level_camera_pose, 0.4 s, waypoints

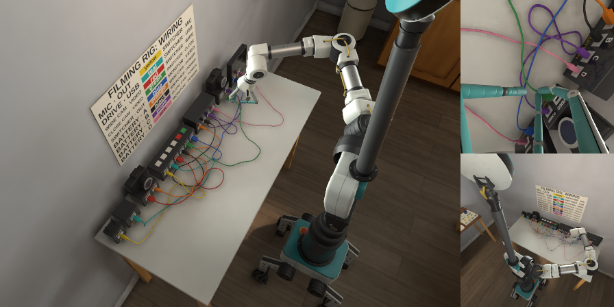R 28 1315 1132, -31 93 18, -82 -36 44, 17, tips 0 -29 167, 5 5 198, -6 7 200. Base. Camera 1367, 0 85 53, 100 0 0
R507829533469593518418464544017t500500500i500500500m500500500 B500500500

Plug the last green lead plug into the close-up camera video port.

R503831536477595519417471548030i476500491m522494491
